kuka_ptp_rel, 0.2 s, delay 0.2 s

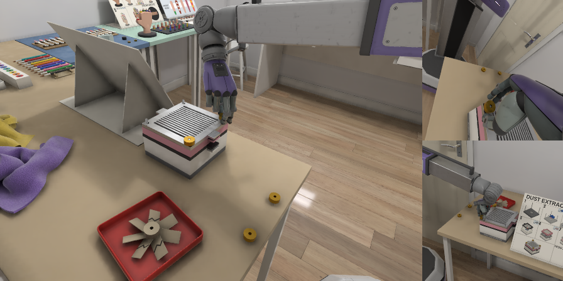R joints 7 81 231 22 -110 -142, 657 -14 877, 0 0 -100, -73 68 0, 31, tips 15 24 122, 24 70 123, 7 70 123, -9 31 78, -18 32 70. Torso joints 695. Base. Camera 391 517 1216, 40 -71 -58, -85 -52 5

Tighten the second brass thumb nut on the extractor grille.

GRIP(21.8)
SET_thumb({thumb_x 0.1, thumb_y 4.9, thumb_z 0.0})
SET_index({index_x -0.3, index_y -5.7, index_z 0.0})
SET_middle({middle_x 0.0, middle_y -5.1, middle_z 0.0})
